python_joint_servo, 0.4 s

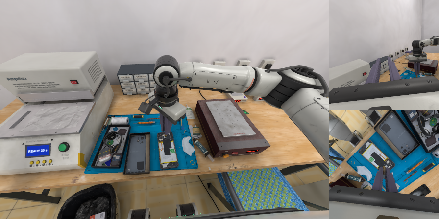R joints 87 20 -84 103 -91 95 -45, 407 -34 93, 0 0 -100, 79 61 0, 9. L joints 57 129 -70 126 30 47 -114, 377 345 354, 73 -68 1, -68 -73 0, 24. Torso joints 259. Base. Head -5 46. Camera 150 -7 480, 70 -6 -72, -9 -100 0
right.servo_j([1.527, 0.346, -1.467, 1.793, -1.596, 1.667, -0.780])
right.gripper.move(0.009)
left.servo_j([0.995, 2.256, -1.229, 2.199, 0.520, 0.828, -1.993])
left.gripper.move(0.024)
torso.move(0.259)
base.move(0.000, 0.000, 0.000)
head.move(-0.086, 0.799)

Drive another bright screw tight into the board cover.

right.servo_j([1.513, 0.349, -1.457, 1.794, -1.602, 1.673, 0.181])
right.gripper.move(0.000)
left.servo_j([0.994, 2.255, -1.227, 2.198, 0.520, 0.827, -1.992])
